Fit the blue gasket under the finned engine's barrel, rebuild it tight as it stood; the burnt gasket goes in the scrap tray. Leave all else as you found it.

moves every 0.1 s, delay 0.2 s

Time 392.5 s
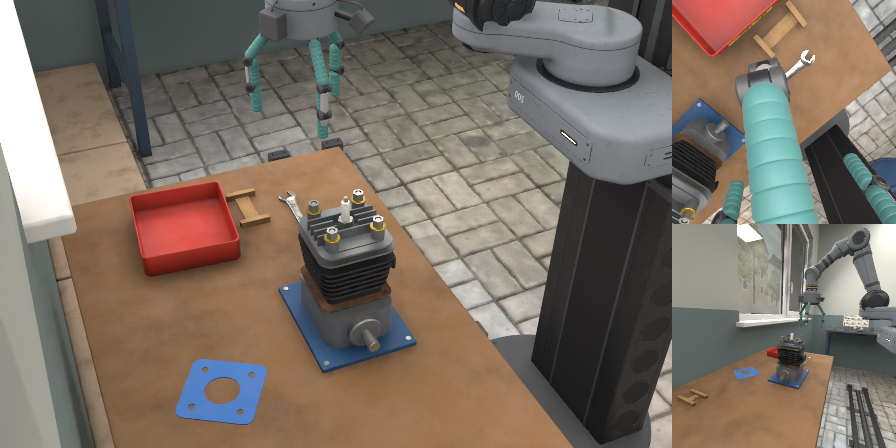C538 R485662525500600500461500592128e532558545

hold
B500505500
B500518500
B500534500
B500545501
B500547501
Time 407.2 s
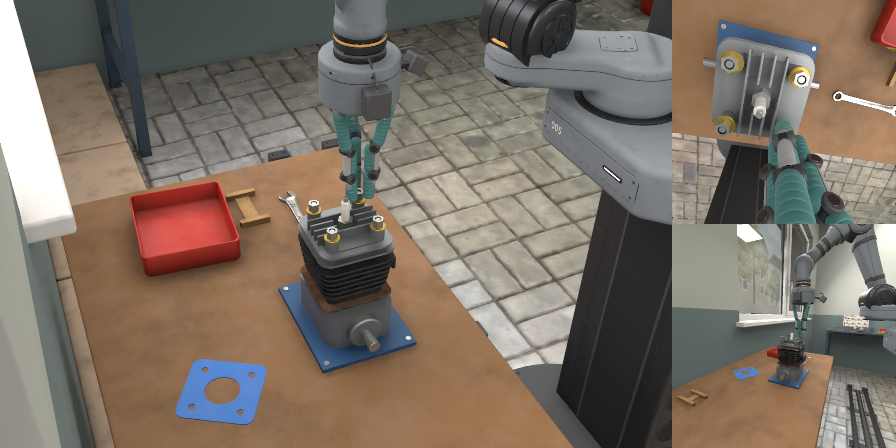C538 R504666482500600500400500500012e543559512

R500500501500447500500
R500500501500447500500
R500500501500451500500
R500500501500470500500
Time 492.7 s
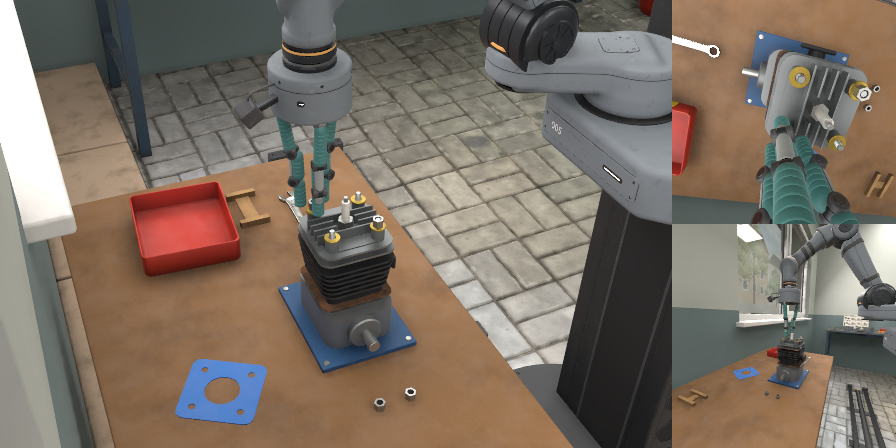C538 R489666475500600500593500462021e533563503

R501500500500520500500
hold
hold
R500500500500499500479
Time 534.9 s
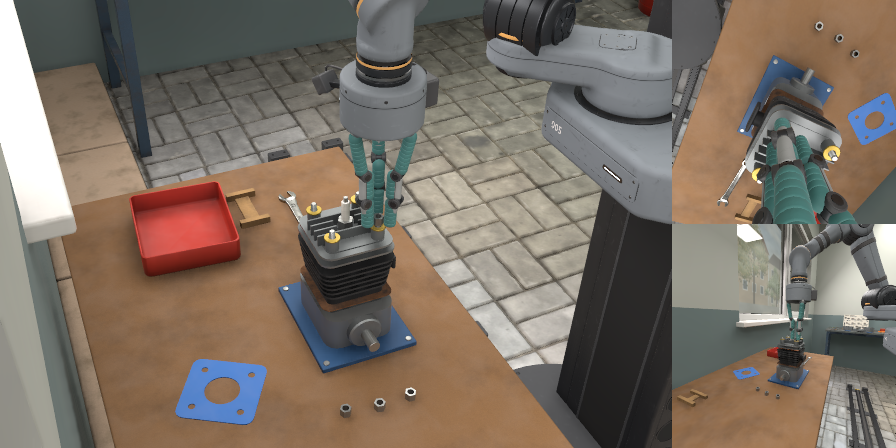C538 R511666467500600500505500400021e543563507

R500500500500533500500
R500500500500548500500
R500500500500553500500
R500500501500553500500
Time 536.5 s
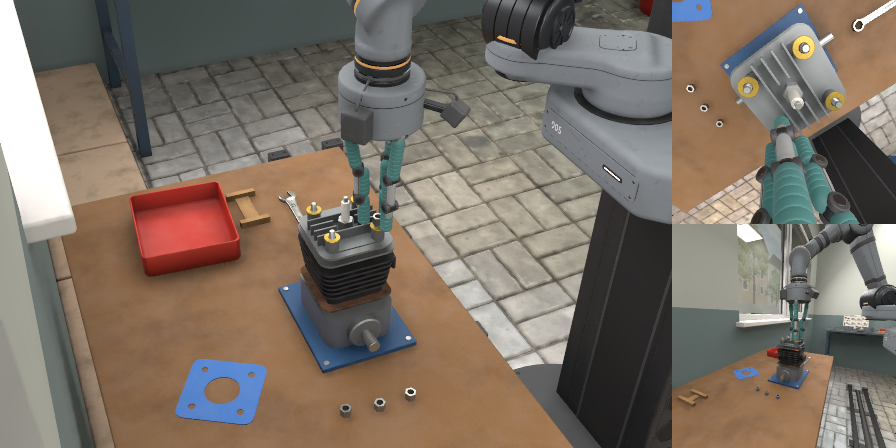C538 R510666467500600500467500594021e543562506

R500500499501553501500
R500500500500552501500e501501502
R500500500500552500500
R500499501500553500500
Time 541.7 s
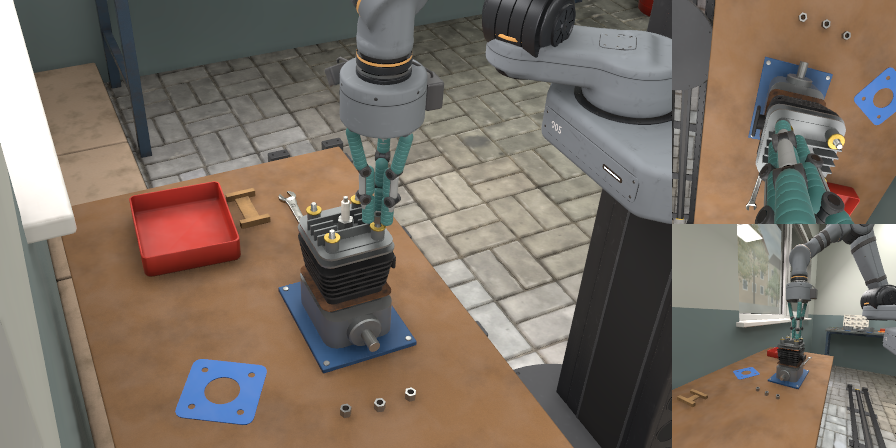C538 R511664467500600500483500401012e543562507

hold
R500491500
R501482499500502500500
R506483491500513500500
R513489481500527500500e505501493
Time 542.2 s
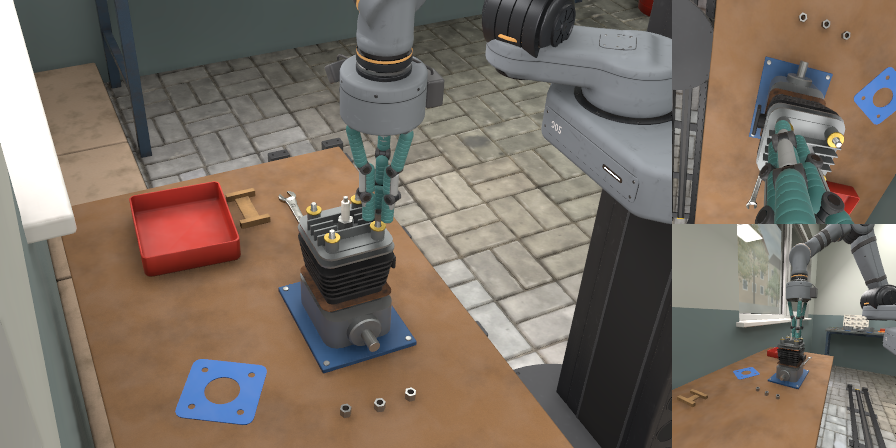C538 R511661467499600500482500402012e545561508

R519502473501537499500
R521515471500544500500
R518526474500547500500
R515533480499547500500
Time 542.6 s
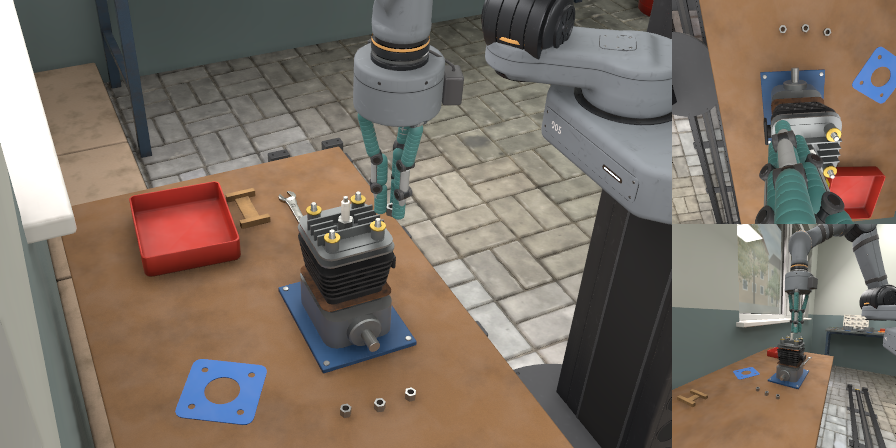C538 R517659458500600501442501419012e546562502

R512537483499547500500
R510539485499547501500
R510539486499547501500
R511539486499547500500e496519478
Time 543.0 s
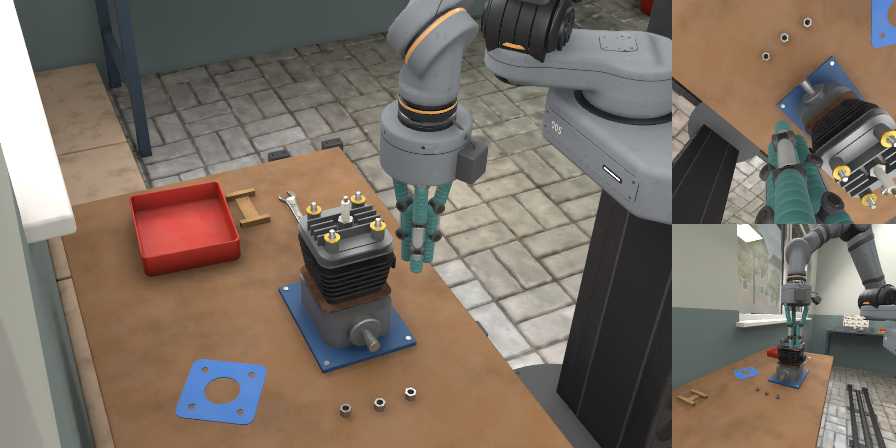C538 R523674450500600501403501477012e544567490

R510540487499547500500e496522478
R509540487499547501500e498523478
R508540488499546501500
R506539490499542501500
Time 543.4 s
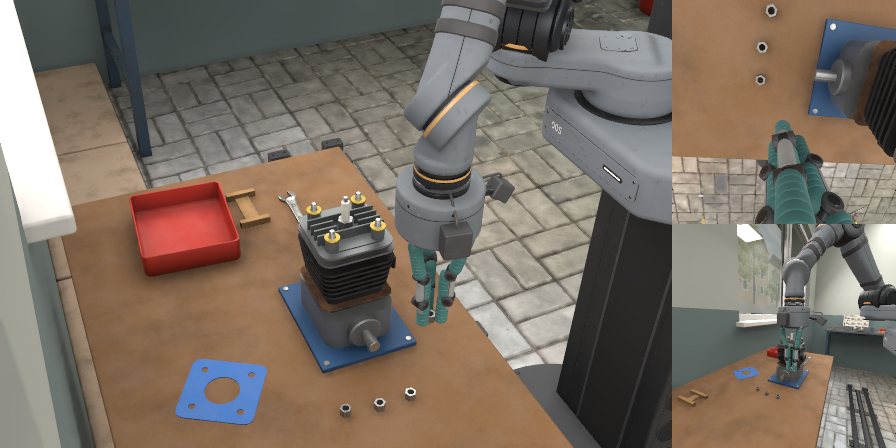C538 R528692444501600501412500547012e543577479

R503534495498526500500
R501526498498511500500
R500518500
R500512500
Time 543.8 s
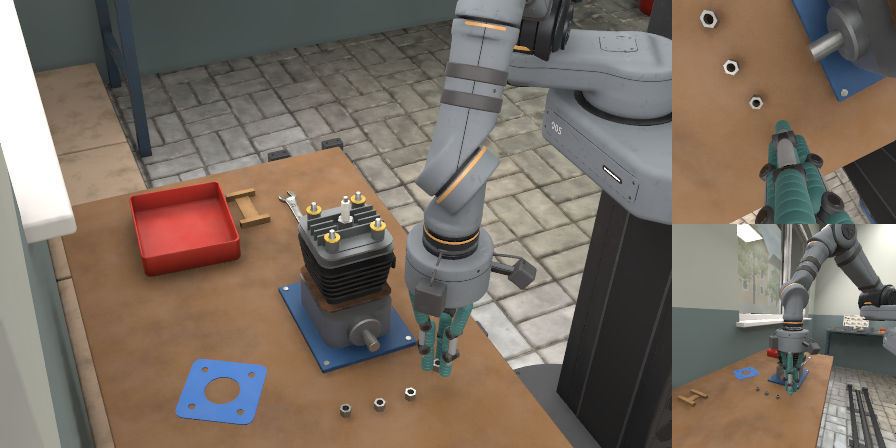C538 R530708440500600501444500583012e541586472

R500506500500500500500
hold
hold
R500502500500500500514
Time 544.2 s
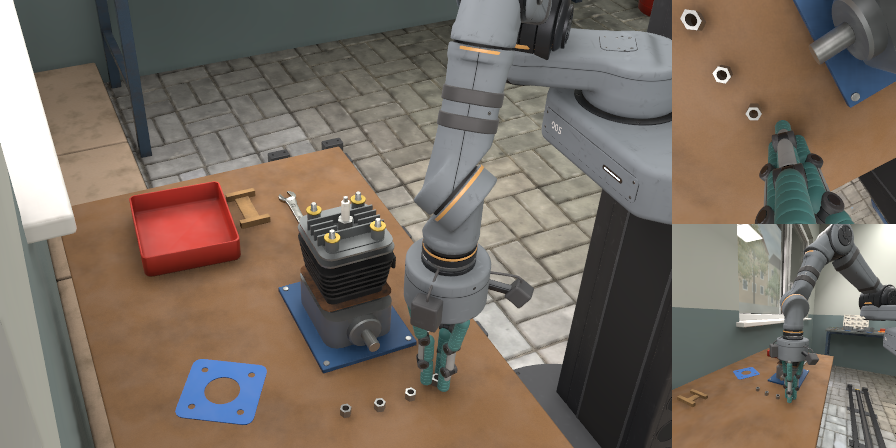C538 R530712440500600500446500584012e541588471

hold
hold
hold
hold
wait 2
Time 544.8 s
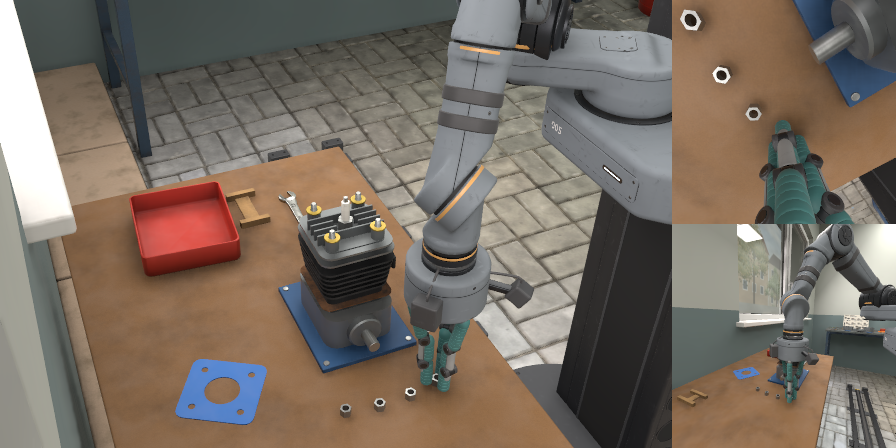C538 R530712440500600500446500584016e541589470

hold
R499494500
R499484500
R498471502500500500504
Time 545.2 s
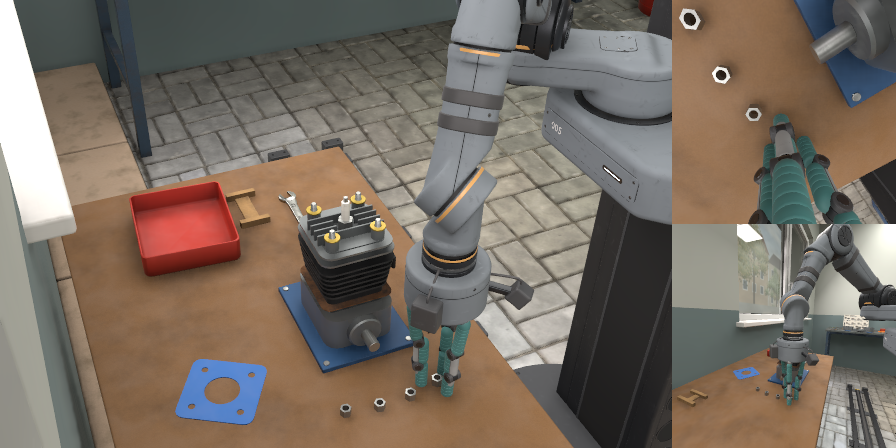C538 R530712440500600500446500584026e541588471

R496460505500502500500
R492454509501503500500
R488453513501503500500
R486453515501503500500
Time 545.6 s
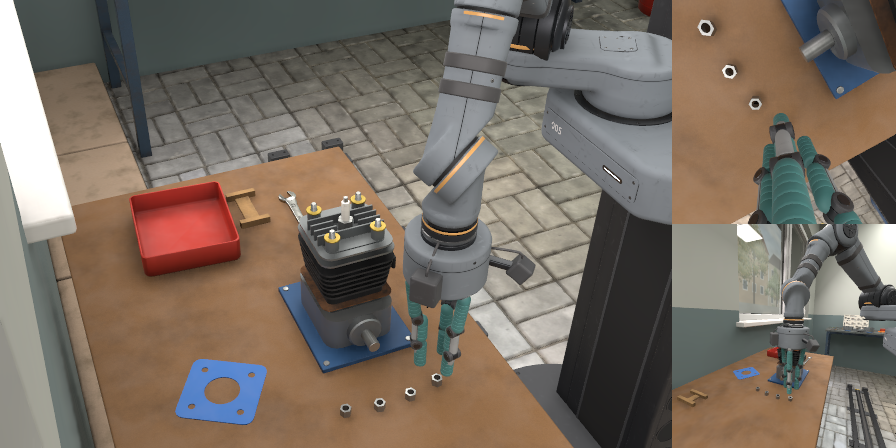C538 R529697441500600499447501585030e543577479

R486453516501504500500
R486453515501504500500
R486453514501503499500
R482458518501503499500
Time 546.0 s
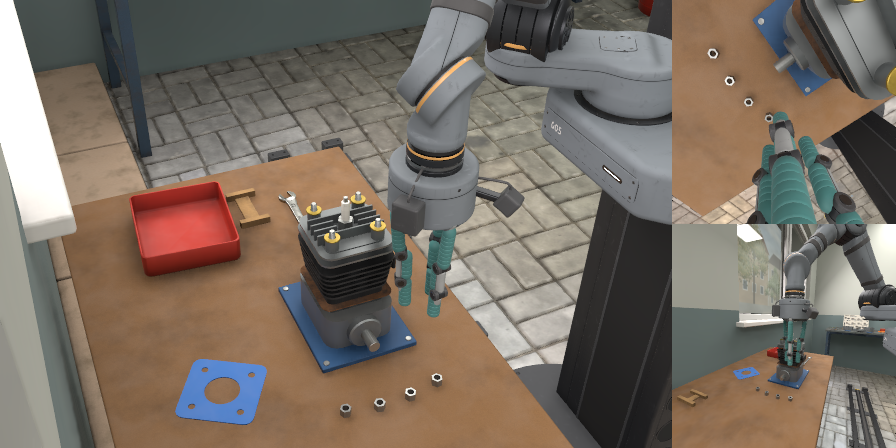C538 R523677448500600499452501588030e544566492

R476465525501504500500
R471473530501504500500
R468480534501504500500
R468491534501503500500
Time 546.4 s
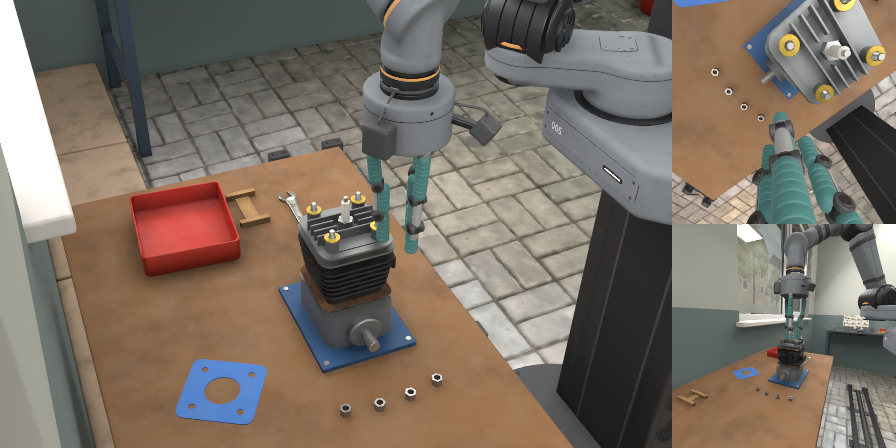C538 R514659457500600499456501590030e544562503

R471504530501503500500
R480515521
R491520509
R498519502
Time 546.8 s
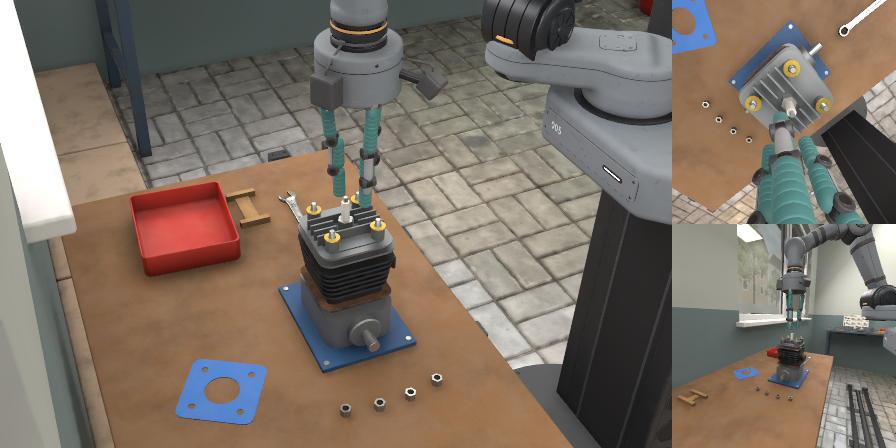C538 R501657470501600500461501592030e540562509

R501517500
R501512500
hold
hold
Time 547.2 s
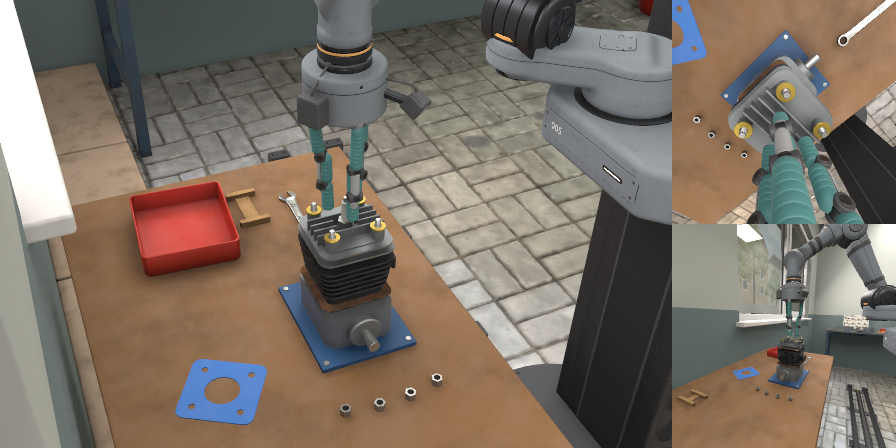C538 R500665471501600500461500592030e537564507

hold
R500500500500500500470
hold
hold
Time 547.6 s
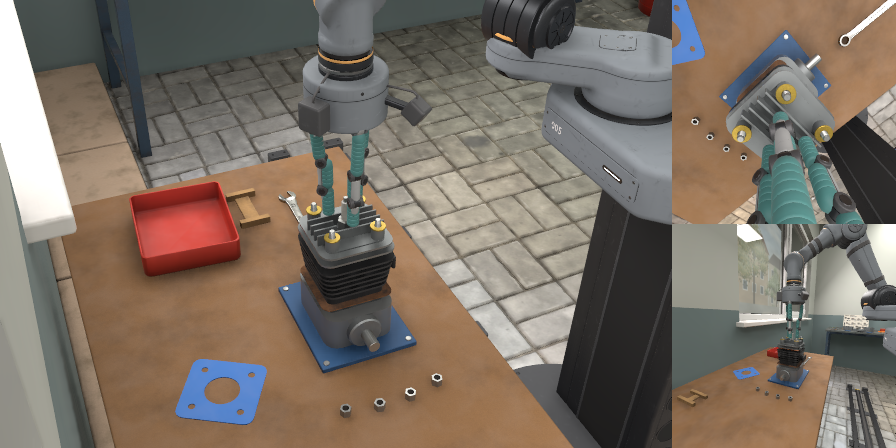C538 R500666471500600500461500592030e538564507

hold
hold
hold
hold
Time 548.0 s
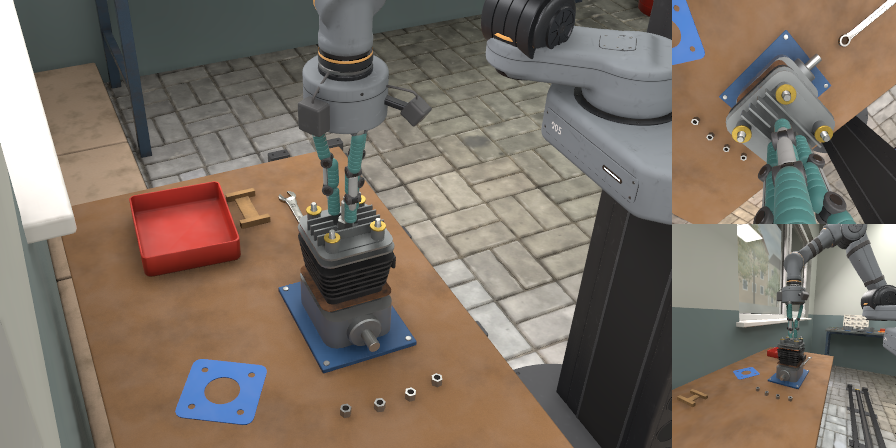C538 R500666471500600500461500592011e537564507

hold
hold
hold
R500495500
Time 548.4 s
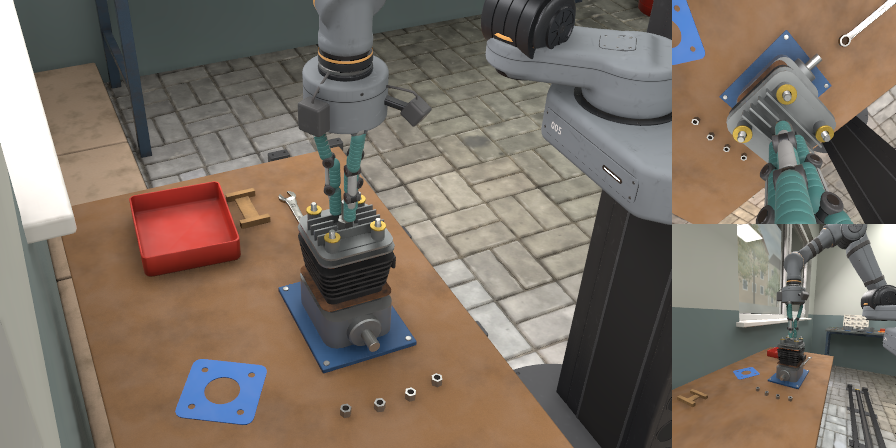C538 R500666471500600500461500592010e537564507

R500490500
R500487500
R500487500
R500486500
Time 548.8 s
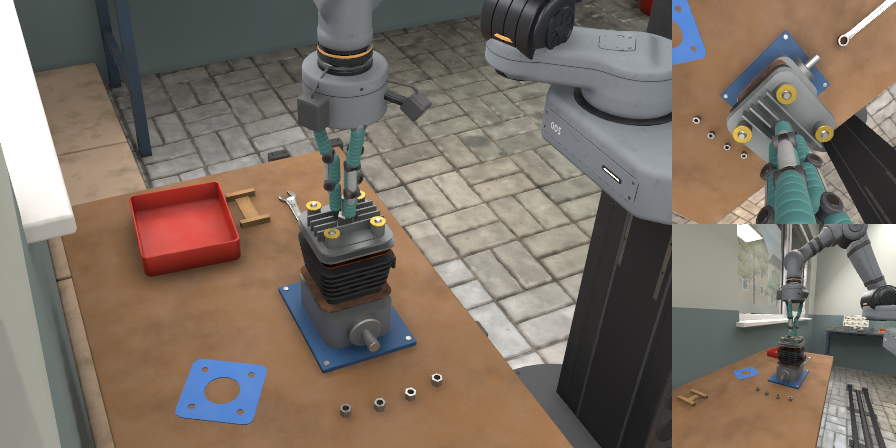C538 R500663471500600500461500592010e538563508

R500486500
R500486500
R500487499
R500488499
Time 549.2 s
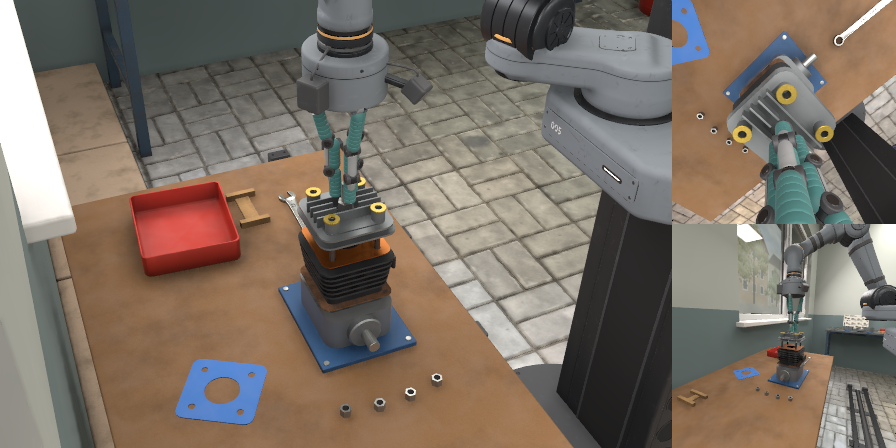C538 R500657471500600500461500592010e540562509

R500488500
R500488501
R500488500
R501492500
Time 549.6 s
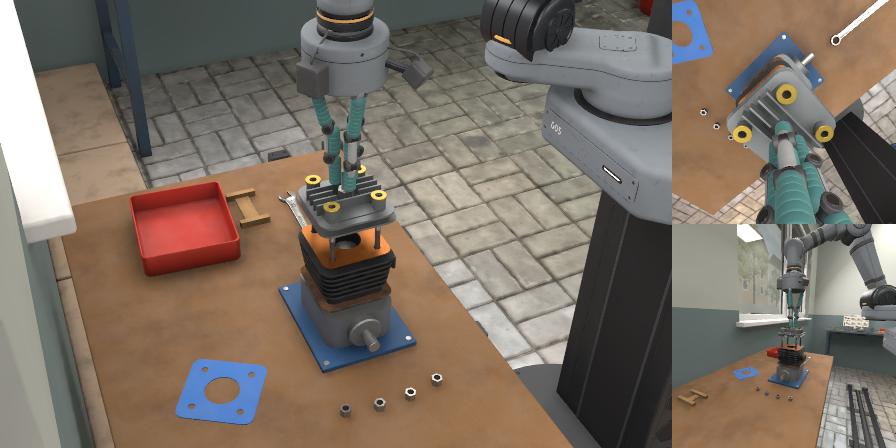C538 R500653471500600500461500592010e541561510

hold
hold
R500499500
R499498500
R493493501
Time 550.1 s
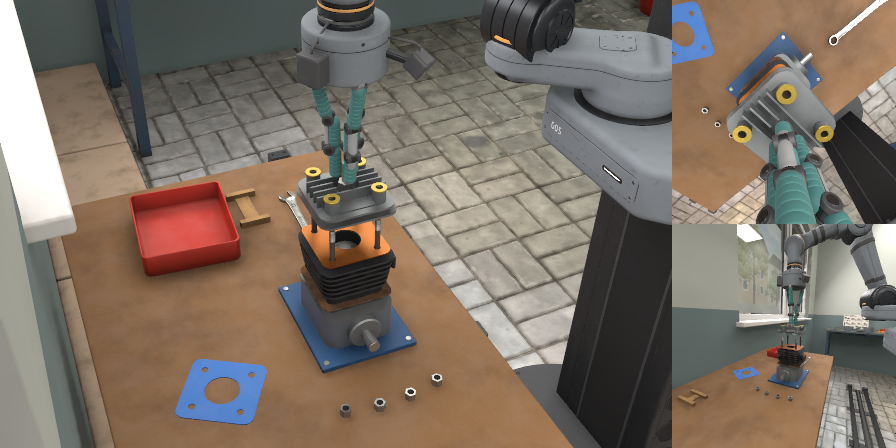C538 R500651471500600500461500592010e541561510

R484489503
R472493506e483509500
R463499509
R459502510
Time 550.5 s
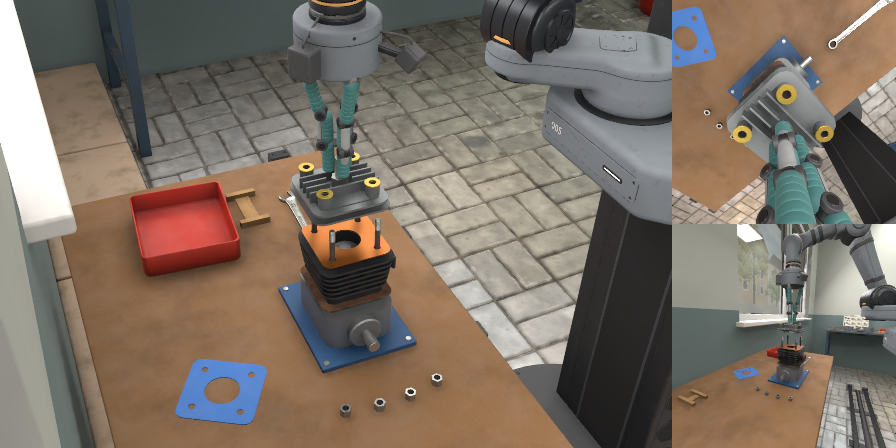C538 R495648472501600500461500592010e537563509

R458503509
R460507508
R463512508
R471522506
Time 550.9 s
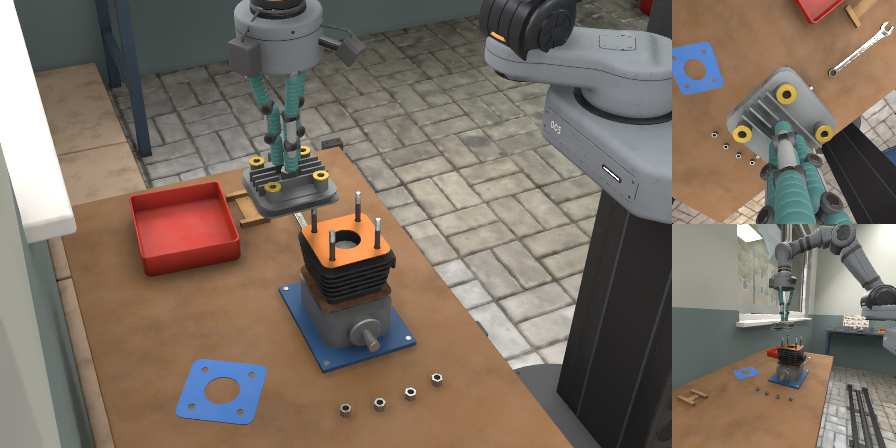C538 R477650476501600500461500592010e524570507

R478531505
R484536503
R486537503
R488538503
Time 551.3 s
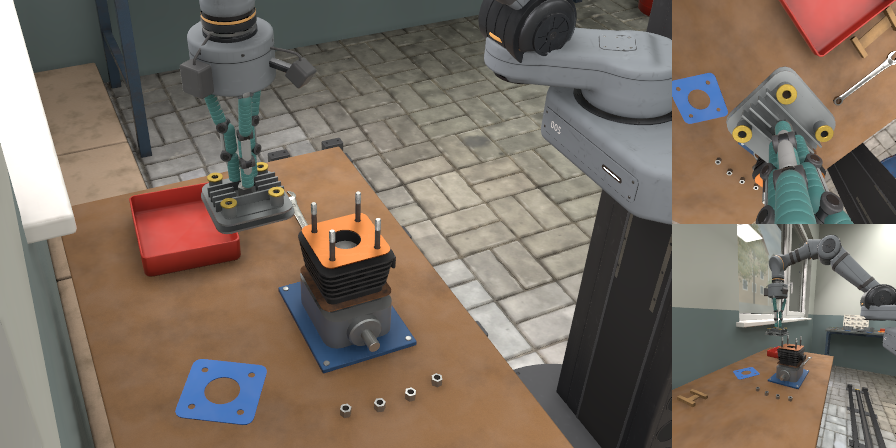C538 R465662478501600500461500592010e515578505

R488539503
R489539503
R490538502
R493538501
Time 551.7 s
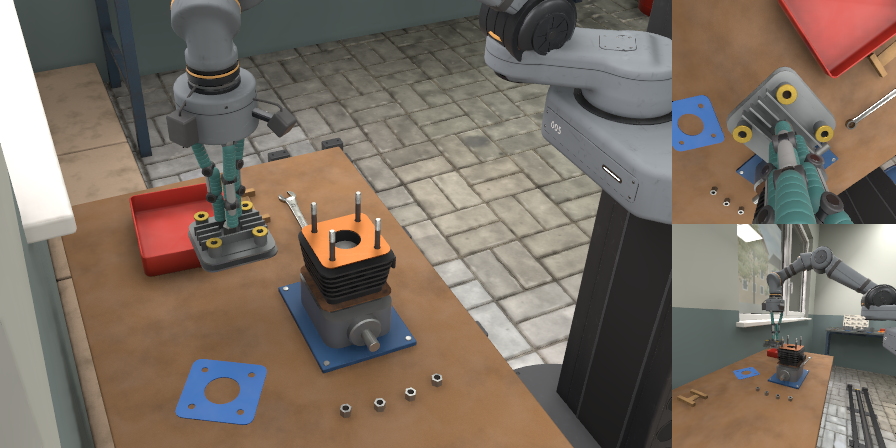C538 R459679480501600500461500592010e508588504

R497537500
R499529500
R501519500
R501512500
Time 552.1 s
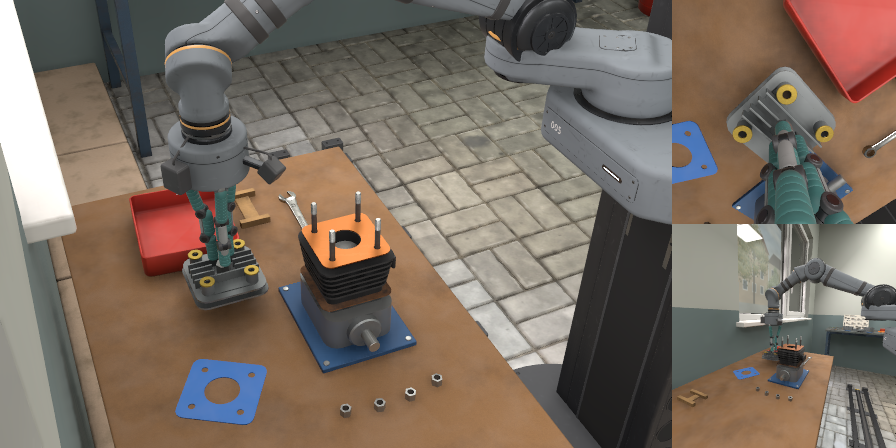C538 R456697480501600501461500592010e503597503

R501509500
hold
R501501500
hold
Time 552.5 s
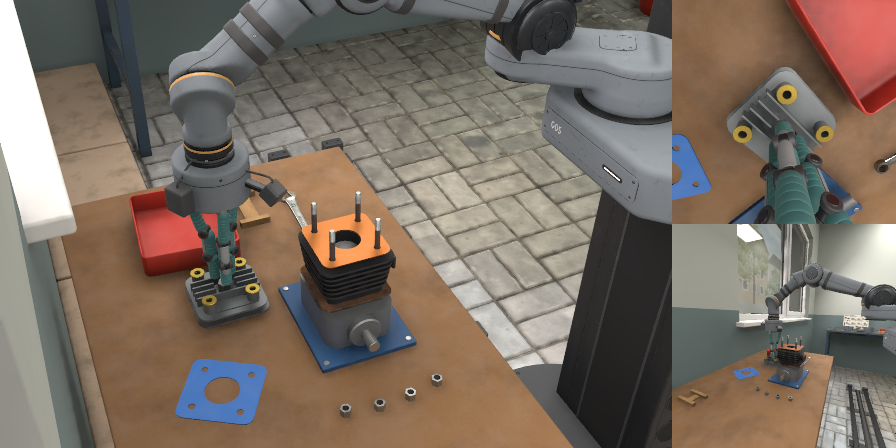C538 R456702480500600500461500592010e502599502

hold
R501502500500500500520
hold
hold
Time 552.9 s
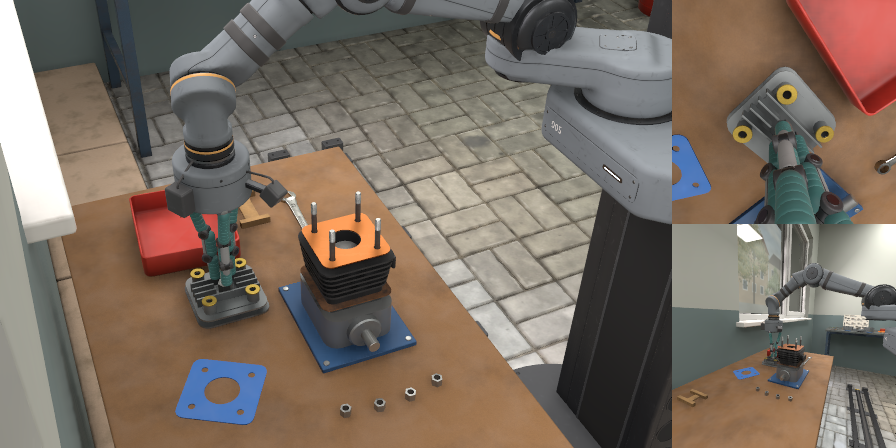C538 R456702480500600500461500592012e503599502

hold
R500500500
hold
R500493500500500500540
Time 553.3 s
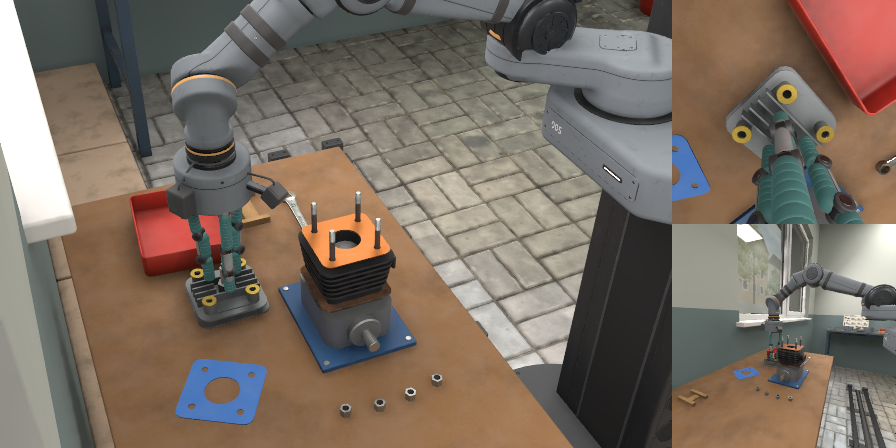C538 R457702480500600500461500592030e503599502

R500481500500500500540e505493504
R501470500500499500540
R502461500500496500540
R506457498500493499540
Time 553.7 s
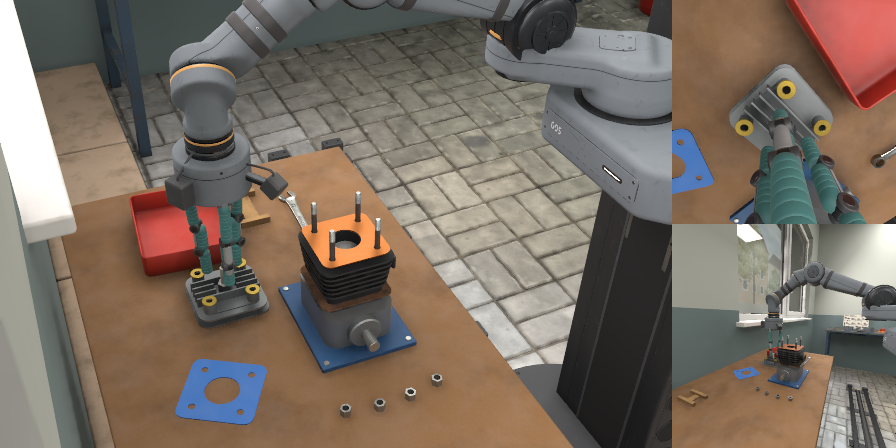C538 R457695480500600500460500592043e505595504

R509456497500489499540
R511457497500486499540
R513457498500485499540
R518460497501484499540
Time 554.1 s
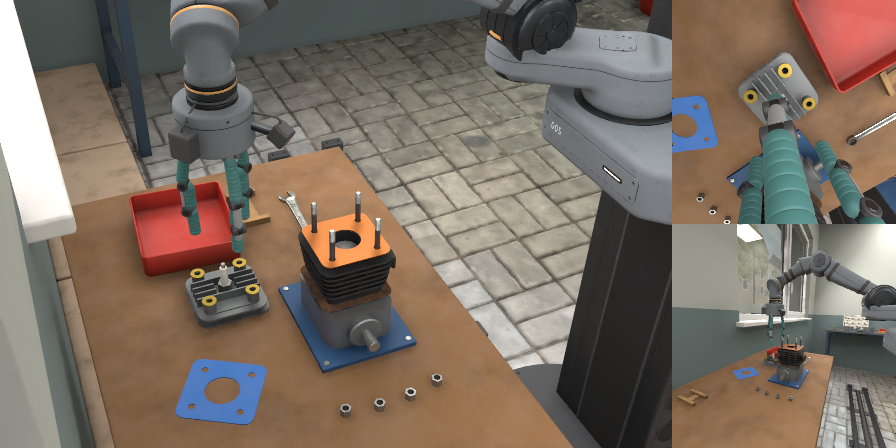C538 R460676479500600499446500584078e511584505

R525465494501484500540
R532476492501483500532
R539488492500484499500
R543497491500485498500
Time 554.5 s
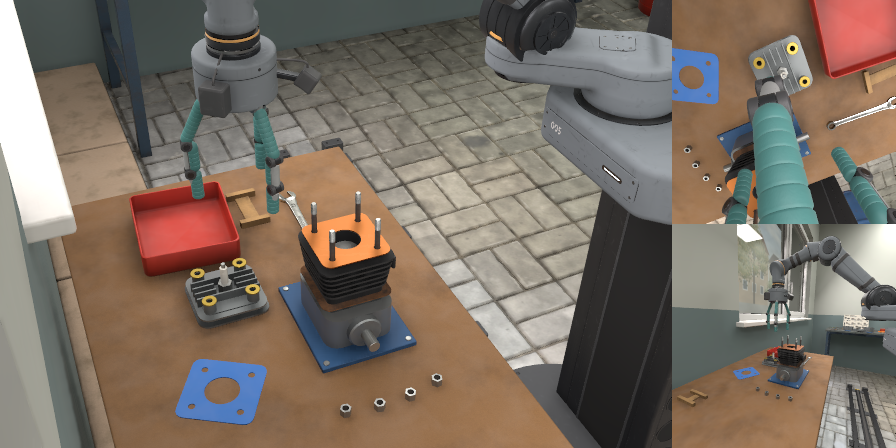C538 R470661477499600500427499569114e521574506

R544500490501485499500
R545500490501485499500
R545500490500485499500
R537504492500487499500
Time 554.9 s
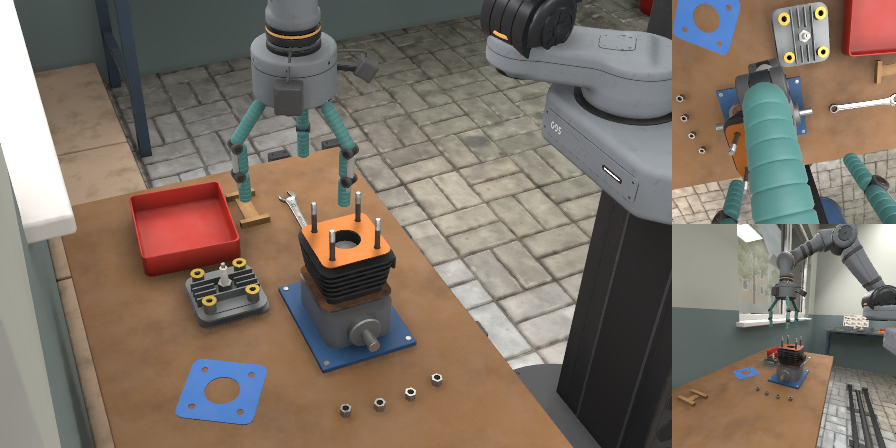C538 R490660473499600500413499550128e533566508

R524510495500491498500
R512511497500496498500
R504507499500499499500
hold
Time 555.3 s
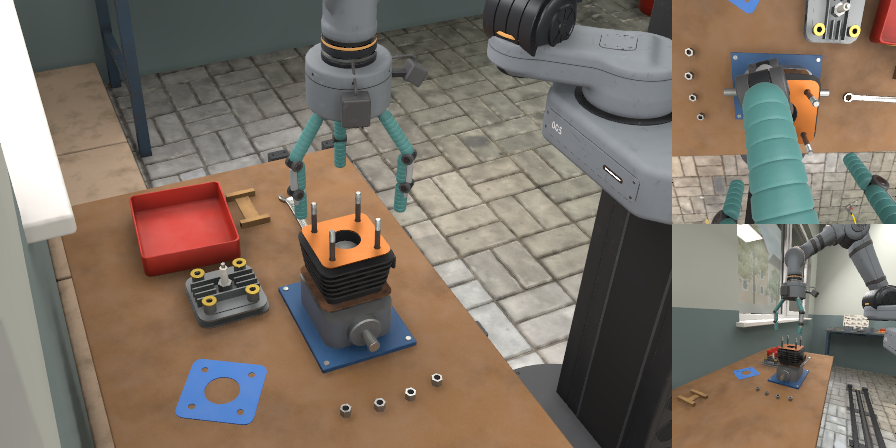C538 R501663471500600500407500537128e539564509

hold
hold
hold
R500510500
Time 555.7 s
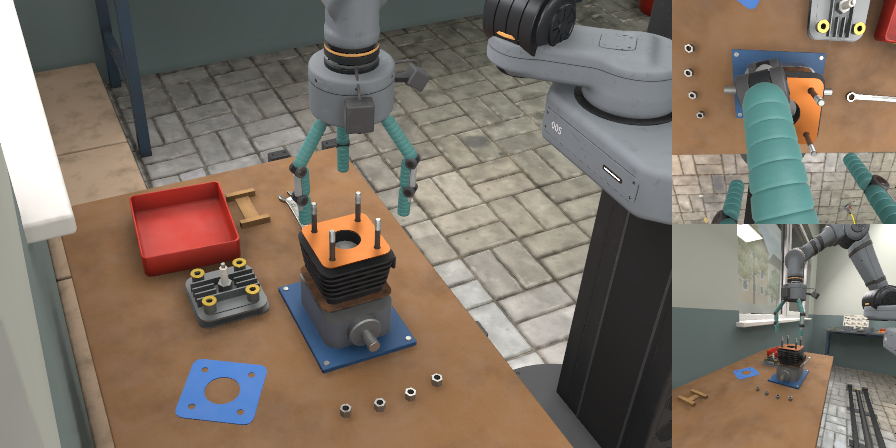C538 R501664471500600500407500537128e539564509

R501520500
R500528500
R500533500e490515494
R500533500e490516494
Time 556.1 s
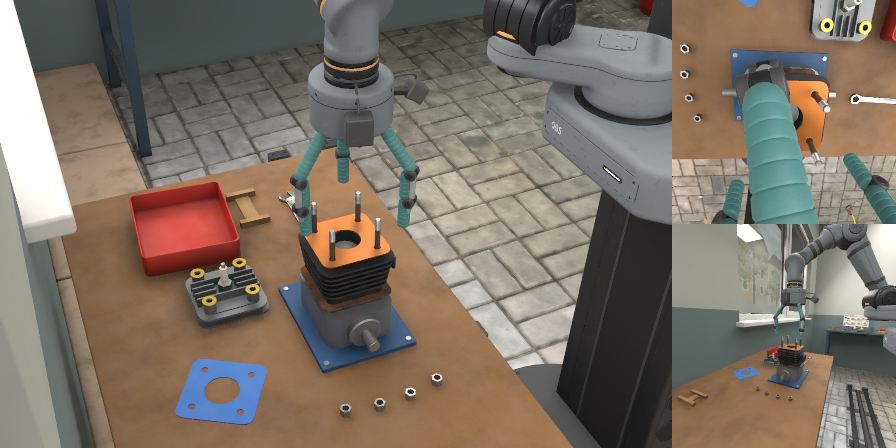C538 R501671471500600500407500537128e537566506

R500530501
R500527500
R500524499
R500520500
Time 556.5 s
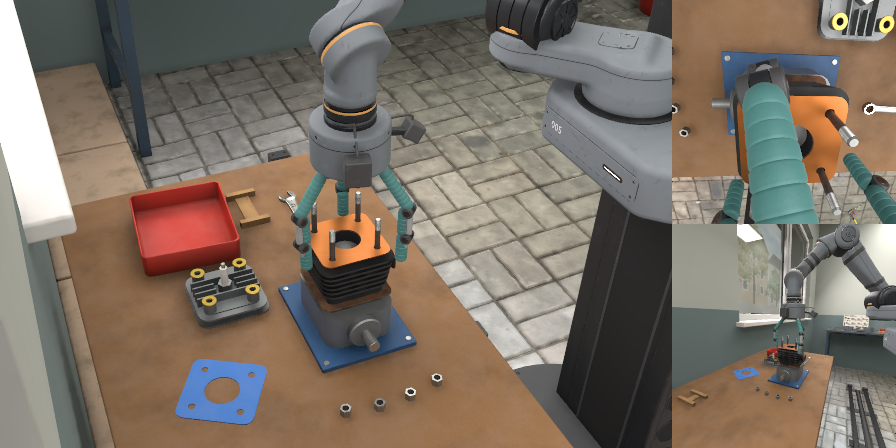C538 R501685471500600501407500537128e532573503

R500517501
R500510501
hold
hold
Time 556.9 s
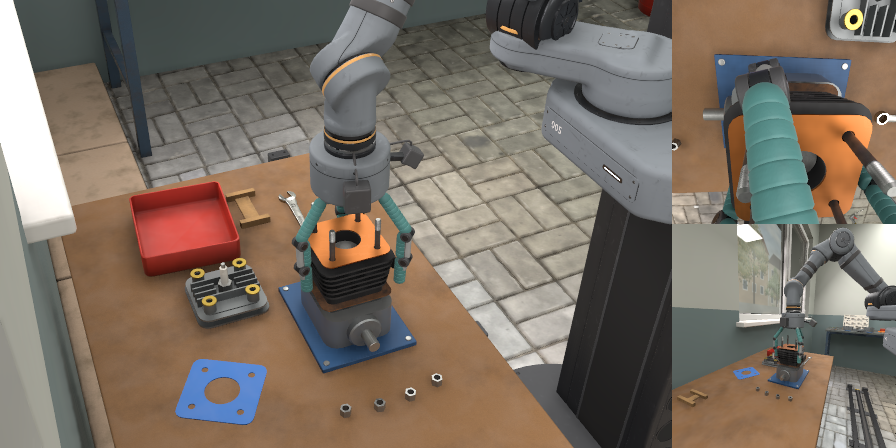C538 R501692471500600500407500538128e530576501

R500499499500500500460
R500500499500500500460
R500500500500500500460
R500500500500500500460
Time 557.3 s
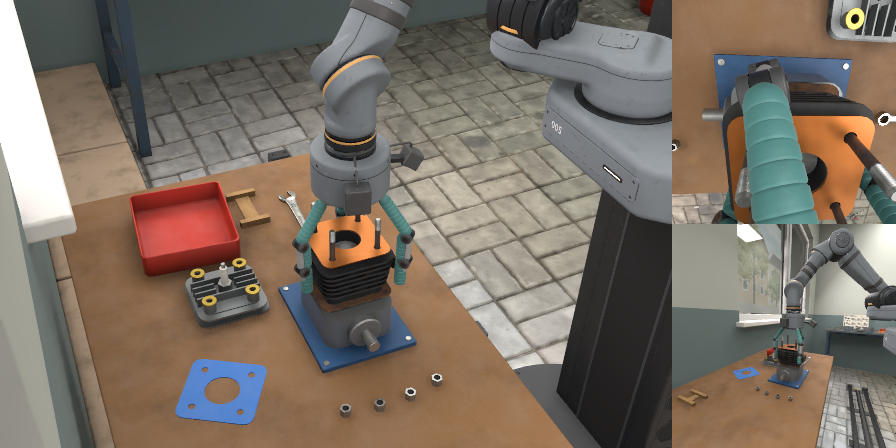C538 R501692471500600500407500538123e530576501

R499500501500500500460
R499500501500500500490
R499500501500499500490
R499500501500499500490
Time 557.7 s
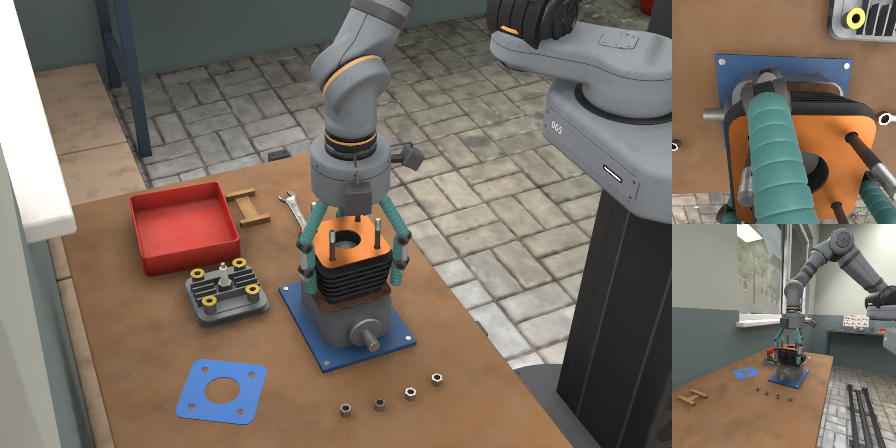C538 R502692471500600500407500538117e530576501

R500501500500500500500
hold
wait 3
R500495500
R500490500
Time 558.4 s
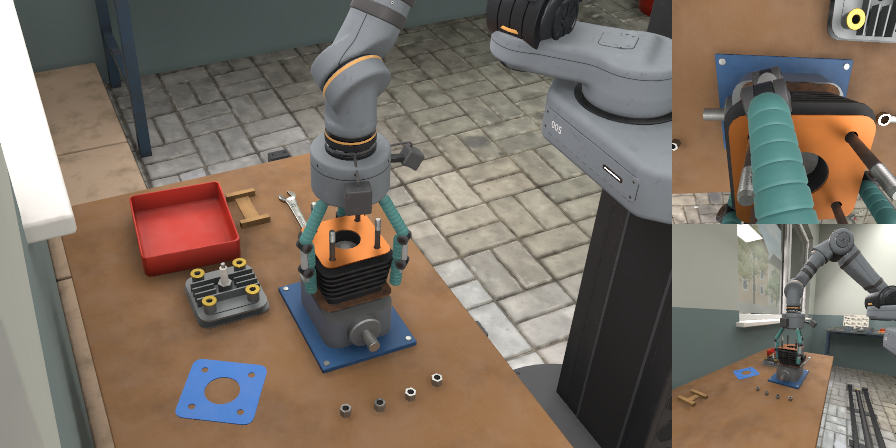C538 R502692471500600500407500537117e530576501

R499486500
R500484500
R500488500
R500490501
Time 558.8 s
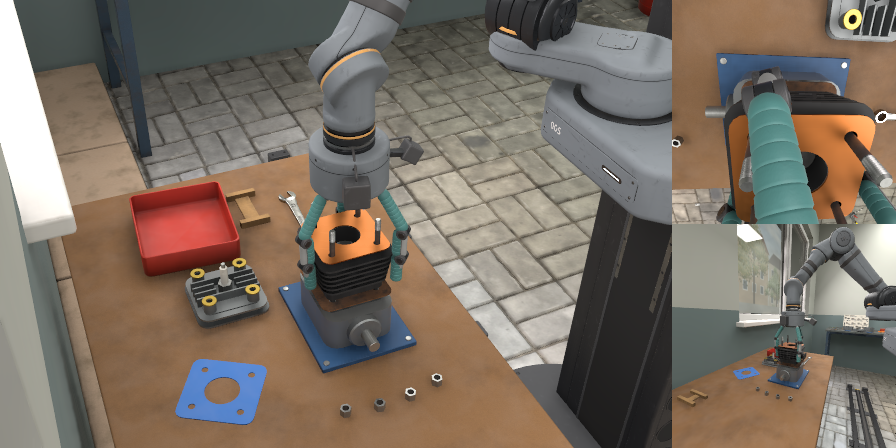C538 R502689471501600500407501537117e531574502

hold
R500494500
hold
R500494500499500501500
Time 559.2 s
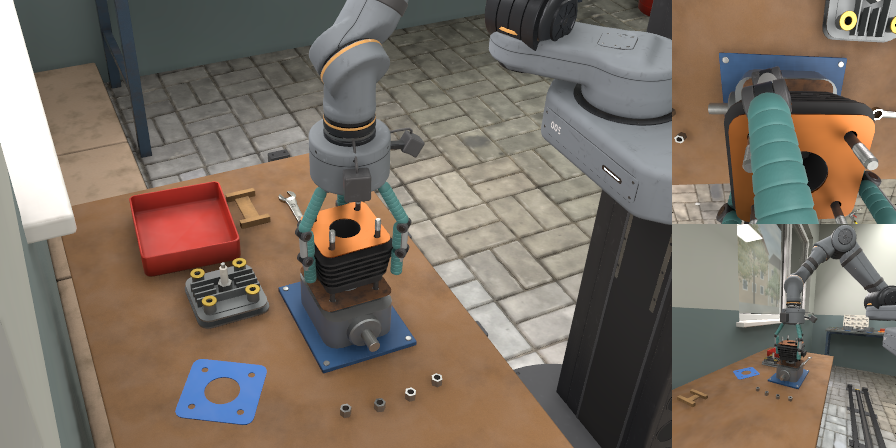C538 R502687471501600500407501537117e531574502

R501493500
R501490500
R501487500
R500485500
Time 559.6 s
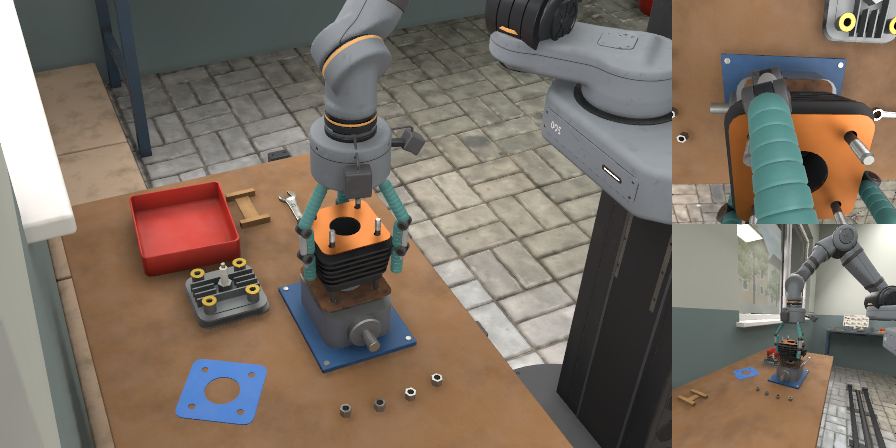C538 R502686471500600499407500537117e532573503

R501484500
R501482500
R500480500
R500479500
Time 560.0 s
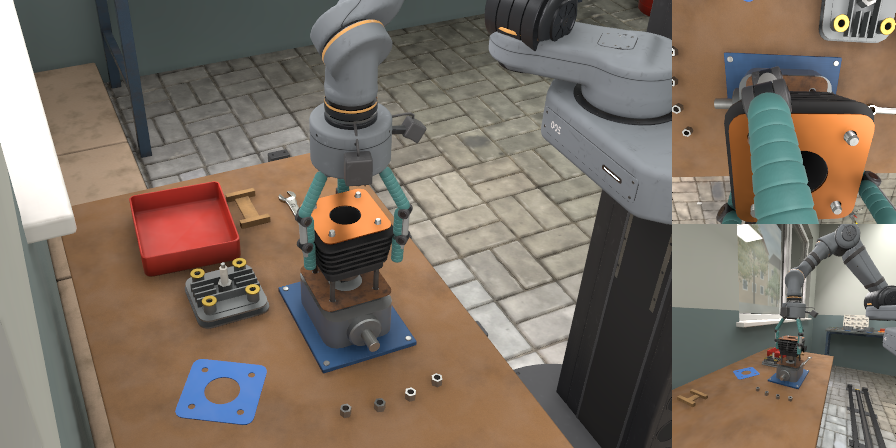C538 R502680471500600499407500537117e534570505

R500479500
R501479500
R501479500
R501479501
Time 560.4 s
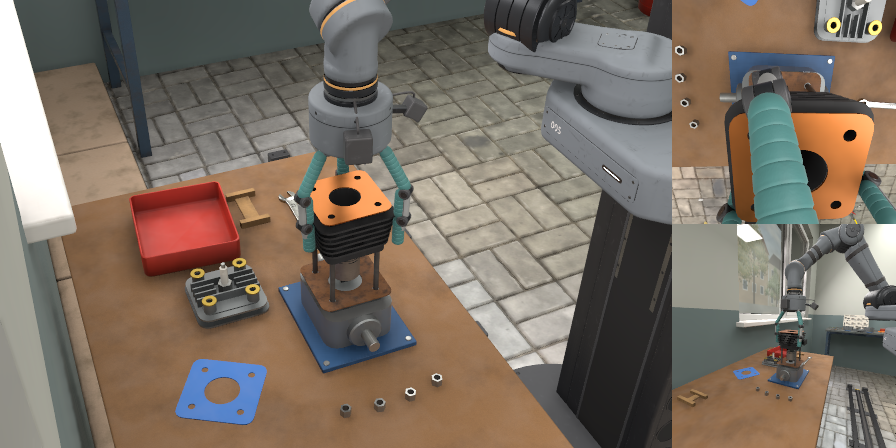C538 R502672470500600499407500537117e537567507

R500479501
R500480500
R501480500
R501480500
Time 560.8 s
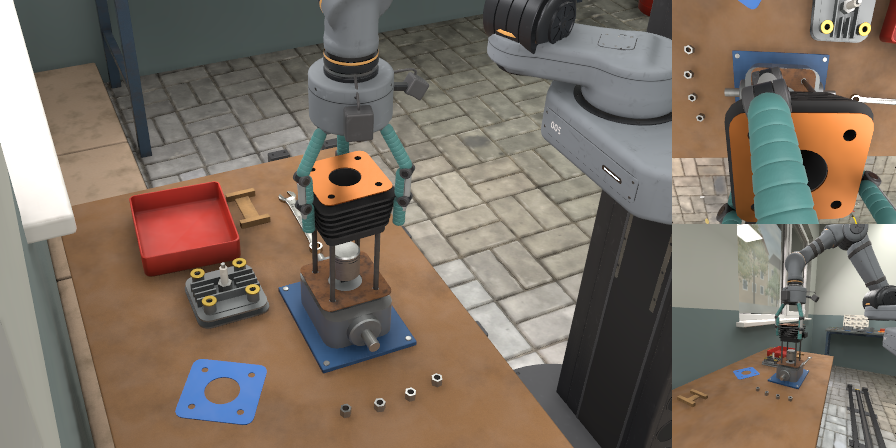C538 R501665470500600499407501537117e539564509

R501482501
R501488500
R500494500
R500496500
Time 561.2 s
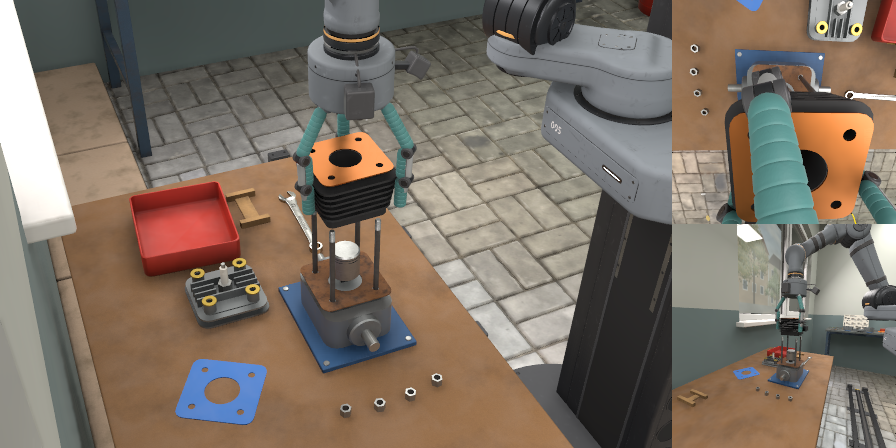C538 R502659471500600499407500537117e540563510

hold
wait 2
R501496501
R502496501
hold
